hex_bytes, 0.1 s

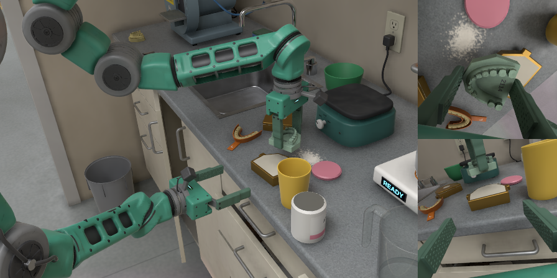R -7 677 870, 85 11 52, 53 0 -85, 104. L 141 629 966, 0 100 0, -68 0 -73, 67. Base. Camera 709, -5 54 84, 100 9 0

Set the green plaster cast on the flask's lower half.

8008008008008008000007FF87C81F8018018CC6AB800800800
